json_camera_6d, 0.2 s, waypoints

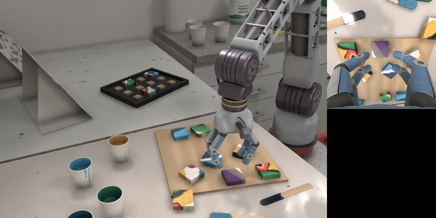R 174 126 862, 4 88 47, -98 11 -13, 52, tips 18 -34 146, 18 34 146, -18 34 146, -18 -34 146. Camera 1484, -5 -88 -47
{"arm": {"position": [0.174, 0.126, 0.862], "rotation": [0.172, 0.457, -0.873, -0.984, 0.115, -0.133], "gripper": 0.052, "thumb": [0.018, -0.034, 0.146], "index": [0.018, 0.034, 0.146], "middle": [-0.018, 0.034, 0.146], "ring": [-0.018, -0.034, 0.146]}}

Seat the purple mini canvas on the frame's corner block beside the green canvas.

{"arm": {"position": [0.181, 0.143, 0.853], "rotation": [0.158, 0.452, -0.878, -0.987, 0.107, -0.122], "gripper": 0.052, "thumb": [0.018, -0.034, 0.146], "index": [0.018, 0.034, 0.146], "middle": [-0.018, 0.034, 0.146], "ring": [-0.018, -0.034, 0.146]}}
